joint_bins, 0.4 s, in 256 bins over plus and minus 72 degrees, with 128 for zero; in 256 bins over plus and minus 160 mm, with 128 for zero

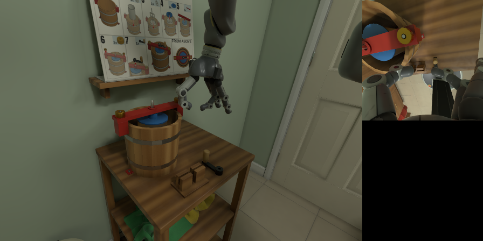R joints -52 56 -49 120 69 56 25, 513 127 214, 4 19 -98, -10 -98 -19, 39, tips 0 -32 158, 30 124 157, 0 30 160, -30 125 157. Torso joints 895. Base. Camera 55 491 438, 75 -51 -42, -54 -84 5

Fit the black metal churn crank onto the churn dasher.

146 130 143 135 149 123 52 66 128 128 128 128 128 128 128 128 128 128 128 128 128 128 128 128
